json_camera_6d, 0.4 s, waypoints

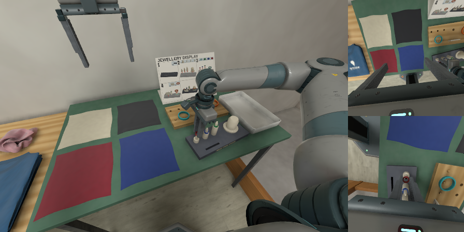R 112 76 612, 0 73 68, -35 -64 68, 22. L -209 -182 423, 0 73 68, 94 -23 25, 128. Base. Head -20 43. Camera 567, 0 -73 -68
{"right": {"position": [0.112, 0.076, 0.612], "rotation": [-0.936, 0.243, -0.256, -0.353, -0.640, 0.682], "gripper": 0.022}, "left": {"position": [-0.209, -0.182, 0.423], "rotation": [-0.345, -0.641, 0.685, 0.939, -0.235, 0.253], "gripper": 0.128}, "base": [0.000, 0.000, 0.000], "head": [-0.352, 0.750]}

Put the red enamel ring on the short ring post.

{"right": {"position": [0.111, 0.088, 0.625], "rotation": [-0.935, 0.243, -0.256, -0.354, -0.640, 0.682], "gripper": 0.019}, "left": {"position": [-0.209, -0.182, 0.423], "rotation": [-0.345, -0.641, 0.685, 0.939, -0.235, 0.253], "gripper": 0.128}, "base": [0.000, 0.000, 0.000], "head": [-0.352, 0.750]}
